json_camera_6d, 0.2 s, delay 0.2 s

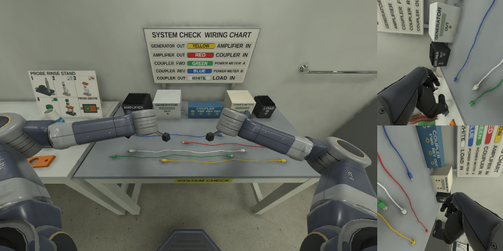R 256 24 555, 71 51 49, 0 -69 72, 12, tips 17 27 106, 17 66 108, 6 43 74, -10 40 66, -21 39 60. L -260 24 553, -71 51 49, 0 70 -72, 12, tips 17 -28 106, 17 -66 108, 6 -44 74, -10 -40 66, -22 -39 60. Base. Head 0 44. Camera 565, 0 -72 -69
{"right": {"position": [0.256, 0.024, 0.555], "rotation": [-0.707, 0.510, 0.489, -0.001, -0.693, 0.721], "gripper": 0.012, "thumb": [0.017, 0.027, 0.106], "index": [0.017, 0.066, 0.108], "middle": [0.006, 0.043, 0.074], "ring": [-0.010, 0.040, 0.066], "little": [-0.021, 0.039, 0.060]}, "left": {"position": [-0.260, 0.024, 0.553], "rotation": [0.705, 0.510, 0.493, 0.001, 0.695, -0.719], "gripper": 0.012, "thumb": [0.017, -0.028, 0.106], "index": [0.017, -0.066, 0.108], "middle": [0.006, -0.044, 0.074], "ring": [-0.010, -0.040, 0.066], "little": [-0.022, -0.039, 0.060]}, "base": [0.000, 0.000, 0.000], "head": [0.000, 0.764]}

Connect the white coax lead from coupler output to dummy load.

{"right": {"position": [0.261, 0.033, 0.563], "rotation": [-0.708, 0.509, 0.490, -0.001, -0.694, 0.720], "gripper": 0.012, "thumb": [0.017, 0.027, 0.106], "index": [0.017, 0.065, 0.108], "middle": [0.006, 0.044, 0.074], "ring": [-0.010, 0.040, 0.066], "little": [-0.021, 0.039, 0.060]}, "left": {"position": [-0.265, 0.032, 0.561], "rotation": [0.705, 0.510, 0.494, 0.001, 0.695, -0.719], "gripper": 0.012, "thumb": [0.017, -0.028, 0.107], "index": [0.017, -0.066, 0.108], "middle": [0.006, -0.043, 0.074], "ring": [-0.010, -0.040, 0.065], "little": [-0.021, -0.039, 0.059]}, "base": [0.000, 0.000, 0.000], "head": [0.001, 0.767]}
